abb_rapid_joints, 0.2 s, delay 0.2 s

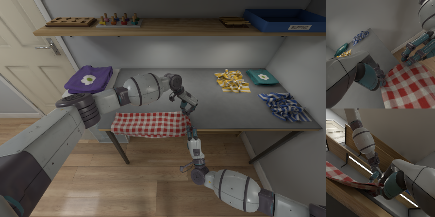R joints 29 43 -69 96 -107 -77 127, 578 -159 834, 100 3 -8, 7 12 99, 0, tips 21 46 153, 30 64 155, 5 56 152. L joints 81 15 -82 74 89 -57 -42, 698 -154 845, -1 4 -100, 4 100 4, 0, tips 24 -46 154, 32 -64 155, 11 -61 155. Torso joints 522. Base. Head 0 49. Camera 162 0 1494, 66 0 -75, 0 -100 0
T_ROB_R: MoveAbsJ [29.5,42.7,-69.1,95.9,-107.3,-77.2,126.6], vmax, fine, tool0;
T_ROB_R: g_MoveTo 0.0;
T_ROB_R: Set_thumb [20.8,45.7,153.5];
T_ROB_R: Set_index [29.8,63.5,155.2];
T_ROB_R: Set_middle [5.1,56.4,151.8];
T_ROB_L: MoveAbsJ [80.9,15.4,-82.0,73.7,89.2,-56.7,-42.2], vmax, fine, tool0;
T_ROB_L: g_MoveTo 0.0;
T_ROB_L: Set_thumb [23.9,-45.5,153.8];
T_ROB_L: Set_index [31.7,-63.7,155.3];
T_ROB_L: Set_middle [10.7,-61.1,155.0];
Set_torso [522.3];
Set_base [0.0,0.0,0.0];
Set_head [0.0,48.8];

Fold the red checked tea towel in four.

T_ROB_R: MoveAbsJ [30.4,47.1,-69.0,103.3,-107.3,-69.5,114.1], vmax, fine, tool0;
T_ROB_R: g_MoveTo 0.5;
T_ROB_R: Set_thumb [26.8,85.1,134.8];
T_ROB_R: Set_index [28.2,34.7,141.0];
T_ROB_R: Set_middle [6.8,48.9,147.1];
T_ROB_L: MoveAbsJ [82.6,17.1,-80.8,76.6,89.6,-58.9,-40.4], vmax, fine, tool0;
T_ROB_L: Set_thumb [26.9,-85.5,135.1];
T_ROB_L: Set_index [27.6,-36.4,141.7];
T_ROB_L: Set_middle [7.2,-47.2,147.0];
Set_base [0.0,-0.1,0.0];
Set_head [-0.2,48.8];
